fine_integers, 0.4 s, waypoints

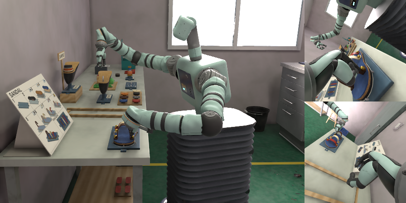R 528 -274 275, -9 4 -99, 46 89 0, 12, tips 15 22 90, 15 57 92, 5 37 62. L 454 201 50, 12 -39 -91, 29 89 -34, 0, tips 17 -37 67, 15 -41 105, 5 -37 63. Base. Camera 684 1435 548, -24 -93 -27, -97 25 1
52769,-27407,27509,-7190,-29537,-300,1157,1453,2242,9003,1465,5669,9185,537,3650,6221,45441,20123,5003,3955,28862,-5565,0,1738,-3730,6734,1482,-4066,10478,513,-3680,6253,0,0,0

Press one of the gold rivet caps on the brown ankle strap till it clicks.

52597,-27402,27640,-7196,-29558,-305,1209,1456,2235,9004,1478,5691,9118,539,3655,6192,45113,19952,5400,3963,28894,-5438,0,1771,-3764,6761,1464,-4199,10515,519,-3694,6281,2,-6,2
